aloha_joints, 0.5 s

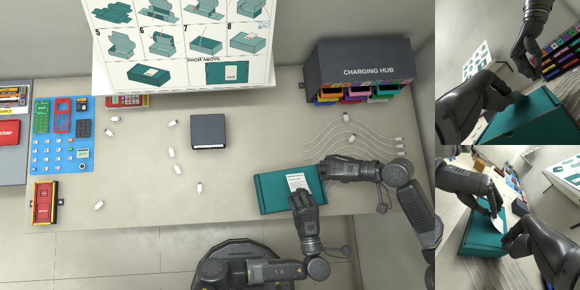R joints 51 54 -50 84 109 -67 -62, 487 -242 934, 4 20 -98, 23 95 21, 0, tips 14 39 123, 21 48 125, 4 49 124, -13 51 121, -28 53 109. L joints 37 -13 -88 78 -56 -95 87, 438 -166 930, 81 9 -58, -58 -6 -81, 0, tips 15 -40 124, 21 -51 126, 4 -52 125, -12 -46 121, -28 -48 109. Torso joints 336. Base. Camera 373 105 1984, 22 -1 -98, -5 -100 0
[0.647, -0.229, -1.529, 1.364, -0.973, -1.662, 1.526, 0.00, 0.015, -0.040, 0.124, 0.021, -0.051, 0.126, 0.004, -0.052, 0.125, -0.012, -0.046, 0.121, -0.028, -0.048, 0.109, 0.890, 0.936, -0.875, 1.471, 1.907, -1.165, -1.086, 0.00, 0.014, 0.039, 0.123, 0.021, 0.048, 0.125, 0.004, 0.049, 0.124, -0.013, 0.051, 0.121, -0.028, 0.053, 0.109, 0.336, 0.000, 0.000, 0.000]

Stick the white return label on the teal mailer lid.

[0.647, -0.227, -1.526, 1.395, -0.883, -1.680, 1.510, 0.00, 0.016, -0.051, 0.120, 0.020, -0.042, 0.122, 0.004, -0.049, 0.123, -0.013, -0.046, 0.121, -0.028, -0.048, 0.109, 0.902, 0.903, -0.888, 1.465, 1.884, -1.152, -1.063, 0.00, 0.015, 0.042, 0.122, 0.022, 0.050, 0.125, 0.004, 0.049, 0.124, -0.013, 0.051, 0.121, -0.028, 0.053, 0.109, 0.336, 0.000, 0.000, 0.000]
